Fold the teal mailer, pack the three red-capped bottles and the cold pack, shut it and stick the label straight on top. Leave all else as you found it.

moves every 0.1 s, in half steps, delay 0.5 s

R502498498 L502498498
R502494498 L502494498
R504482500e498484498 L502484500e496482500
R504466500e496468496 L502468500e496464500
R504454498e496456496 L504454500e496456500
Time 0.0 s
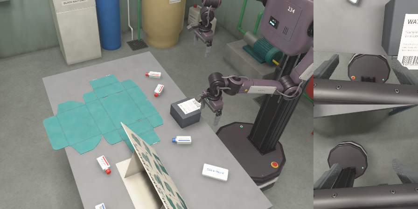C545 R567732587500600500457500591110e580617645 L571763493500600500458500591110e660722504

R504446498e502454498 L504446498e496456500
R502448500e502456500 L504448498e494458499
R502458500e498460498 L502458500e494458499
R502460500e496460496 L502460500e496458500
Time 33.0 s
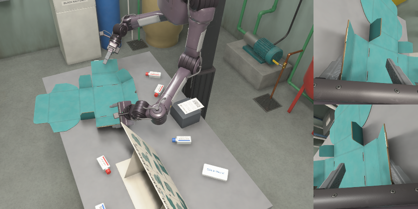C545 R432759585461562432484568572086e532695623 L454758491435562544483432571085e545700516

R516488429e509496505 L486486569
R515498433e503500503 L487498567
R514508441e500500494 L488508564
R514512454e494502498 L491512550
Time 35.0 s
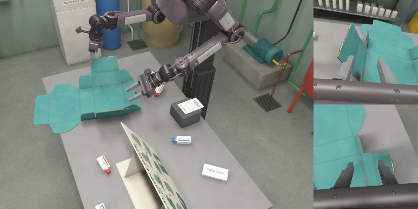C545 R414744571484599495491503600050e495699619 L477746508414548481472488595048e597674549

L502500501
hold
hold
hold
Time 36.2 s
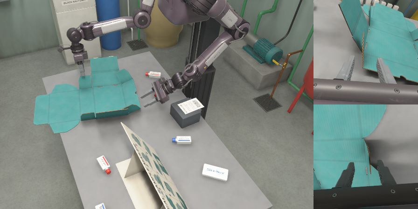C545 R405760566510597479478523595046e485694604 L489762515416552483469480593045e597673550

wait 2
R505526491500500500496 L475520493499500504497
R508554484500500500486 L448540486497500508500
R508562484502500501500 L438542484496500505500
R507554487506502502468 L443534488496502501500
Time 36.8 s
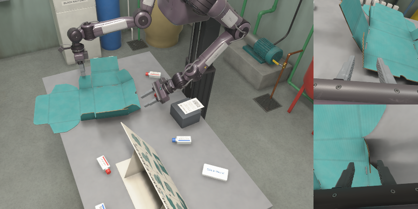C545 R406760566510597479478523595046e486694604 L490762515416552483469480593045e598672550

R506534489514500503500 L463520497489506496472
R505512491521500505475 L485508505479510495460
R506500494525500507500 L497500509477512494472
R506500496525500507500 L500498506479510495500
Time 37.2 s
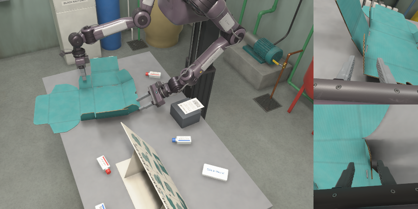C545 R407769563510597480478522595039e484693604 L480768512414549482470480593042e590681546

R503500497516500503500 L498498506486506497500
R502500501505500504500
R506494502503502522500 L499498502
R513488500507502545500
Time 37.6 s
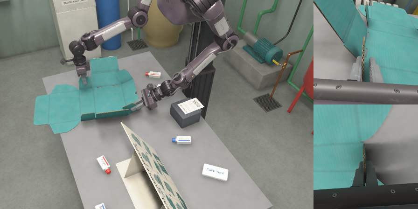C545 R407774561507600494478507597002e480693606 L475771512415550482475494597003e586684544

R520486497514504558500e537524575
R525488494517508561500e510508555
R525490496513510566500e497500533
R526492499503510569500
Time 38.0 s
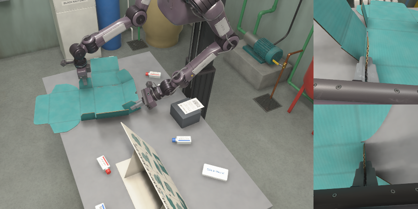C545 R408773561499600503478497598002e481694608 L474771513416550481478500598002e586685544

R527494501496508566500
R528498504490506564500
R526500505489502555500
R522502504489500545500
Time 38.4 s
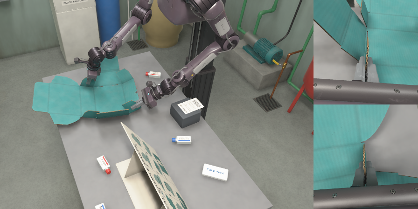C545 R413771560455588515489479597002e485696621 L475771513416550481478500598002e587684544

R514502503493500527500 L494498500501500490500
R506502500497500509500 L486496497506500472500
R494502500500496483500 L480496497509500457500e487510495
R484502498500490458500 L476496496512498447500e469522491
